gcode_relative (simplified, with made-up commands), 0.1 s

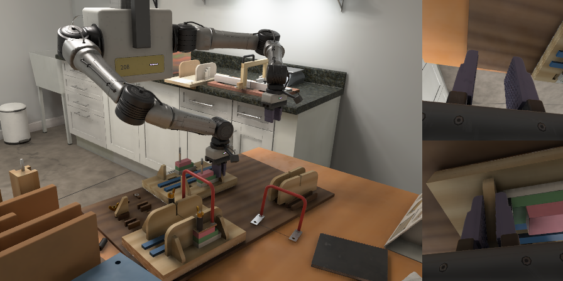R 433 134 78, 0 1 -100, 7 -100 -1, 11. L 439 390 249, 0 0 -100, 8 -100 0, 33. Base. Camera 1436 -668 698, -74 56 -36, 60 80 3

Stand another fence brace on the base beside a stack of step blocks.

T1 G91 G1 X0.1 Y-0.5 Z-0.5 A0.0 B0.0 C0.0 S0.0
